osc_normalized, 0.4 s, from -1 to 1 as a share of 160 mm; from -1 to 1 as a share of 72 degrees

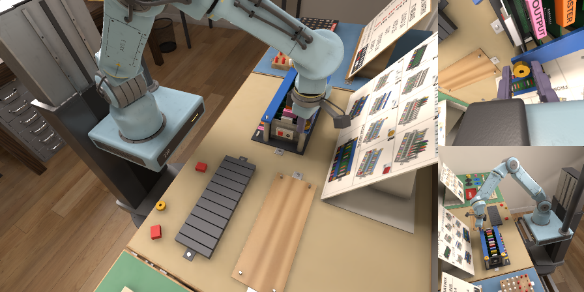R 572 70 112, 0 0 -100, 27 96 0, 31. Base. Camera 632 -383 567, -37 53 -76, 88 46 -11

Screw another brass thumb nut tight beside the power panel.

[0.004, 0.006, -0.004, 0.000, -0.001, 0.018, 0.99, 0.000, 0.000, 0.000]
